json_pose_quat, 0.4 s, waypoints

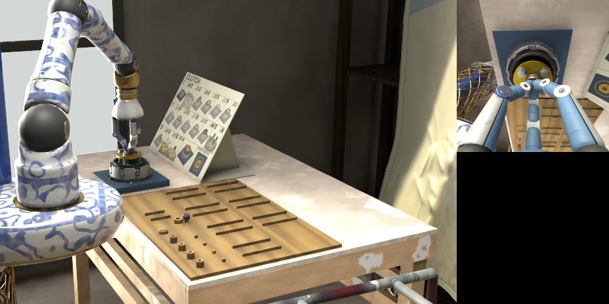R 278 467 115, 0 0 -100, 98 -22 0, 0, tips 0 -5 146, 6 3 146, -4 4 147. Base. Camera 144 -1590 708, 20 94 -29, 98 -21 1
{"arm": {"position": [0.278, 0.467, 0.115], "rotation": [0.000, -0.781, -0.624, -0.002], "gripper": 0.000, "thumb": [0.000, -0.005, 0.146], "index": [0.006, 0.003, 0.146], "middle": [-0.004, 0.004, 0.147]}, "base": [0.000, 0.000, 0.000]}

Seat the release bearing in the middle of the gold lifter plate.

{"arm": {"position": [0.277, 0.468, 0.101], "rotation": [0.001, -0.781, -0.624, -0.002], "gripper": 0.045, "thumb": [0.000, 0.025, 0.124], "index": [-0.027, -0.016, 0.114], "middle": [0.031, -0.018, 0.110]}}
